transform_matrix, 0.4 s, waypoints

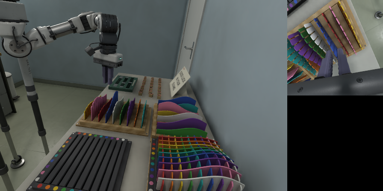R 697 -86 152, -1 1 -100, -94 33 1, 12. Base. Camera 885 -706 397, -4 90 -43, 99 9 10
matrix: -0.332 -0.943 -0.013 0.697 -0.943 0.332 0.007 -0.086 -0.002 0.015 -1.000 0.152; gripper: 0.012
base: 0.000 0.000 0.000

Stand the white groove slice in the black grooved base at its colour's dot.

matrix: -0.028 -1.000 -0.005 0.744 -1.000 0.028 0.005 -0.088 -0.004 0.005 -1.000 0.105
